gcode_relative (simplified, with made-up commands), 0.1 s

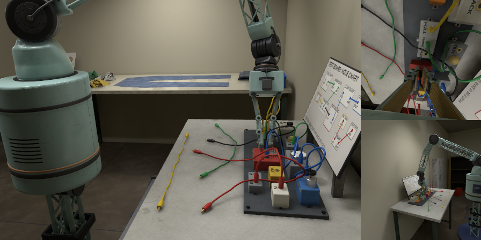R 186 -713 75, -41 1 -91, -2 -100 0, 12. Base. Camera -886 -612 501, 93 18 -31, 17 -98 -5

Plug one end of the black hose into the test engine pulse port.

G91 G1 X0.1 Y0.1 Z-4.4 A0.0 B0.0 C0.0 S0.1
